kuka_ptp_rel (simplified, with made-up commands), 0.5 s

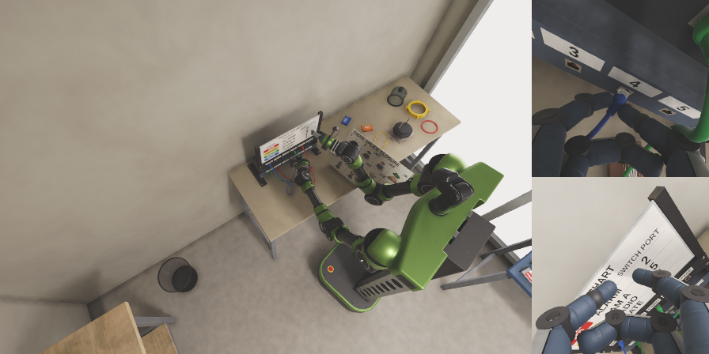R joints -15 20 128 -4 -53 143, 675 -131 1271, 87 -24 -42, -47 -60 -65, 0, tips 0 -12 146, 12 21 146, -12 -22 98. L joints -20 28 65 -123 41 -106, 753 -88 920, 68 -23 -69, 1 -95 32, 0, tips 0 6 144, 12 -16 146, -12 22 97. Torso joints 648. Base. Camera 189 652 2552, 34 -29 -89, -71 -70 -5

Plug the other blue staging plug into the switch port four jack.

R: PTP_REL {A1 0.04, A2 0.05, A3 -0.16, A4 0.05, A5 0.08, A6 -0.01}
L: PTP_REL {A1 -4.24, A2 0.08, A3 -0.47, A4 -14.17, A5 -11.76, A6 16.34}
